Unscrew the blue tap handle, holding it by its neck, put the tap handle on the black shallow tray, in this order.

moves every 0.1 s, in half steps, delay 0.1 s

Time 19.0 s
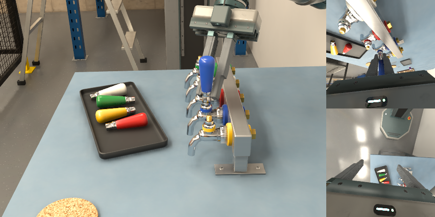C529 R461530529500600500599500489128e388477569 L519592429481577439595498468018e597561521

L497496503499392504500
L500496503499392504500
L500496503499396504500
L502496501497400503500
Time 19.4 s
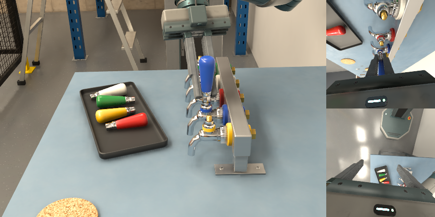C529 R461530529500600500599500489128e388477569 L519592429518577439596499528018e573559520

L502496501499414502500
L503496503499430502500
L502494504497454500500
L503490505
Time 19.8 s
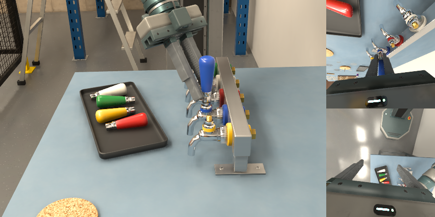C529 R461530529500600500599500489128e388477569 L519591428540577450578500563018e554551521

hold
hold
hold
hold
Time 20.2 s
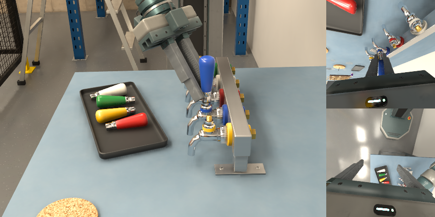C529 R461530529500600500599500489128e388477569 L519591428544577453573500568018e549548522

L505492504500516500512e528510494
L505496504500534500500e566534492
L505502504500560500500
L505506504500578500500
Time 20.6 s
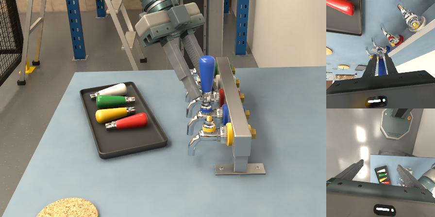C529 R461529530500600500599500489128e388477569 L519590429538576448580500560030e553550521

L505502504500594500500
L505500504500610500500e671548503
L503500505500622500500
L503498505500626500500
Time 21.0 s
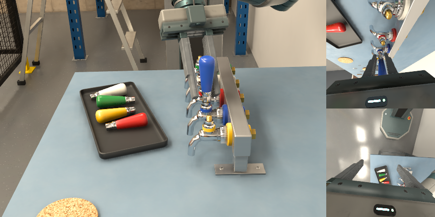C529 R461530529500600500599500489128e388477569 L519592428502577436600500502030e584562521

R503498503 L503496505500622500500
L503496503499614502500
L502496501500604503500e572464497
L503494500500598503500
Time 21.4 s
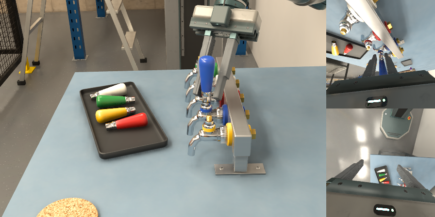C529 R461530529500600500599500489128e388477569 L519592429464577448581499441030e604560522

L504492498500592503500
L503492497500590503500
L504494498500586503500
L500492500497574503500
